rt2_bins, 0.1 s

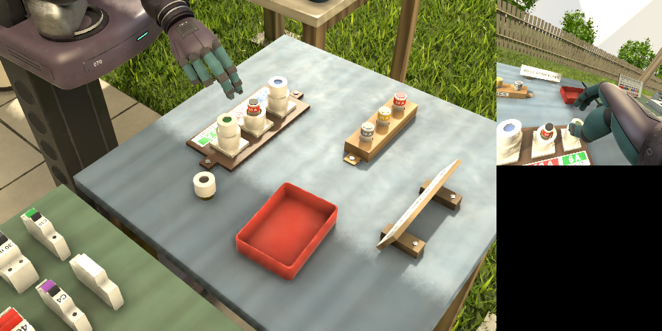R 439 31 117, 53 2 -85, 74 -51 45, 33, tips 15 23 125, 24 71 125, 7 71 126, -10 40 66, -21 39 60. Camera 937 -513 659, -46 54 -71, 79 62 -5

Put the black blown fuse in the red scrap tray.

0 127 131 127 136 126 116 168 128 128 128 128 128 128 128 128 128 128 128 128 128 128 128
